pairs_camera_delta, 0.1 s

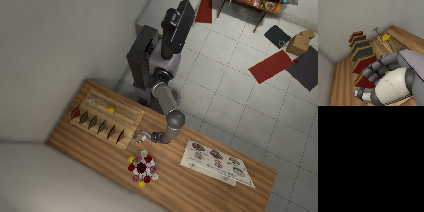R -152 214 1173, -83 55 10, -48 -79 39, 22, tips 13 22 105, 17 56 105, 3 57 105, -11 57 102. Base. Camera 1427, 1 -23 -97

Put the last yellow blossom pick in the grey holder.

position x=-36 y=-40 z=+31 rotation rx=+5.0 ry=+4.7 rz=+2.5 grip=-1 thumb thumb_x=+0 thumb_y=+0 thumb_z=+0 index index_x=+0 index_y=+0 index_z=+0 middle middle_x=+0 middle_y=-1 middle_z=+0 ring ring_x=+0 ring_y=+0 ring_z=+0 | base forward=+0 left=+0 turn_left=+0.0
